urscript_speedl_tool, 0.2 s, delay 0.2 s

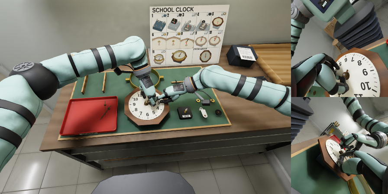R 89 465 307, -28 96 0, -96 -28 0, 0, tips 28 66 79, 24 94 101, 5 33 54. L 13 436 292, 0 100 -1, -57 1 82, 14, tips 14 -21 91, 14 -58 92, 5 -37 62. Base. Head -5 46. Camera 521, 1 81 58, 100 -1 0

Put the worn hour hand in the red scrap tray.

speedl(in_tool([0.000, 0.000, 0.000, 0.00, 0.00, 0.00]), a=5) # right
rq_move(255) # right
set_thumb([0.000, 0.000, 0.000]) # right
set_index([0.002, -0.008, 0.000]) # right
set_middle([0.000, 0.000, 0.000]) # right
speedl(in_tool([-0.001, 0.000, 0.009, 0.00, 0.00, 0.00]), a=5) # left
rq_move(211) # left
set_thumb([0.000, 0.000, 0.000]) # left
set_index([0.000, 0.000, 0.000]) # left
set_middle([0.000, 0.000, 0.000]) # left
set_base([0.000, 0.000, 0.00])
set_head([0.00, 0.00])
